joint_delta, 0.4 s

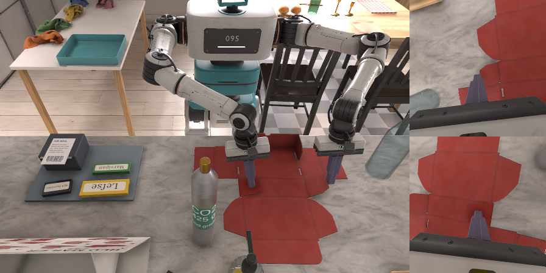R joints 94 5 -104 67 -83 65 -116, 561 51 22, 16 19 -97, -3 -98 -20, 0. L joints 103 43 -112 84 -90 75 -143, 569 305 48, 16 11 -98, -3 -99 -11, 0. Torso joints 382. Base. Camera 1107 -128 776, -71 3 -70, 2 100 2

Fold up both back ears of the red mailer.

R490494493491493490500500 L495502556495579490490501 T499 B500500499
